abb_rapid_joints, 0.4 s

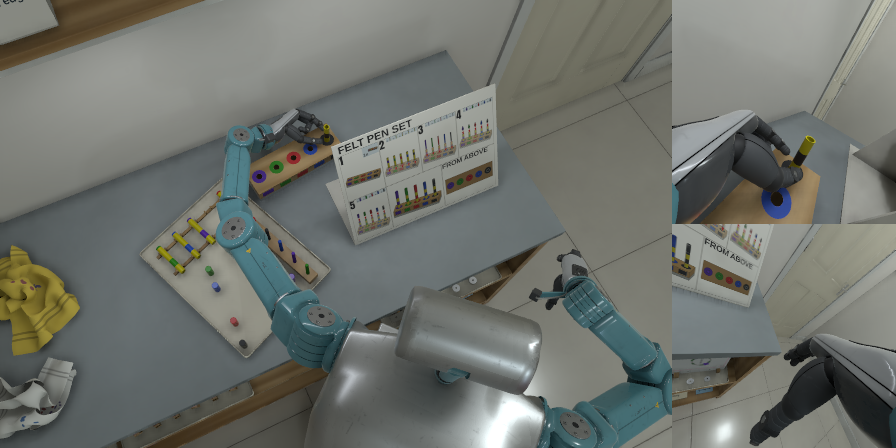R joints 68 43 -39 140 49 -114 64, 463 -193 137, 0 1 -100, 100 0 0, 96, tips 15 -12 123, 21 106 124, 4 106 125. L joints 66 58 -48 39 144 -60 -17, 639 473 69, 21 -87 -45, -97 -23 -1, 14, tips 16 -27 124, 16 -67 126, 6 -45 68. Torso joints 179. Base. Camera -74 121 1384, 35 15 -93, 40 -92 0
T_ROB_R: MoveAbsJ [67.7,43.4,-39.0,139.8,49.0,-113.7,63.9], vmax, fine, tool0;
T_ROB_R: g_MoveTo 96.0;
T_ROB_R: Set_thumb [15.0,-12.0,123.1];
T_ROB_R: Set_index [21.2,105.6,124.3];
T_ROB_R: Set_middle [4.0,106.3,125.3];
T_ROB_L: MoveAbsJ [65.9,58.5,-48.2,39.5,143.6,-59.6,-16.8], vmax, fine, tool0;
T_ROB_L: g_MoveTo 13.6;
T_ROB_L: Set_thumb [15.8,-27.1,124.4];
T_ROB_L: Set_index [15.5,-66.7,125.9];
T_ROB_L: Set_middle [6.5,-44.7,68.3];
Set_torso [178.5];
Set_base [0.0,0.0,0.0];

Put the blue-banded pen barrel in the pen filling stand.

T_ROB_L: MoveAbsJ [67.0,69.0,-48.3,45.5,137.4,-63.7,-21.1], vmax, fine, tool0;
T_ROB_L: g_MoveTo 12.1;
T_ROB_L: Set_thumb [15.5,-27.0,124.4];
T_ROB_L: Set_index [15.5,-65.8,124.9];
T_ROB_L: Set_middle [6.5,-43.3,72.5];
